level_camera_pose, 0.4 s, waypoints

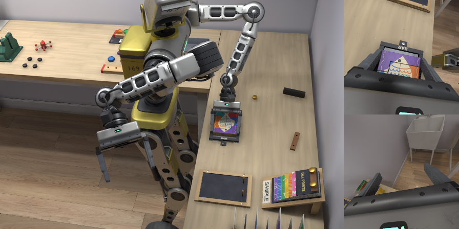R -167 815 640, 28 46 -84, -95 2 -30, 110. L 141 1218 1153, -13 74 -66, -98 0 19, 98. Base. Camera 1250, -5 69 72, 100 7 0
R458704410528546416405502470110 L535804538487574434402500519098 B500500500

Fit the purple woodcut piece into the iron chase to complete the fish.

L535804538487574434402500519110
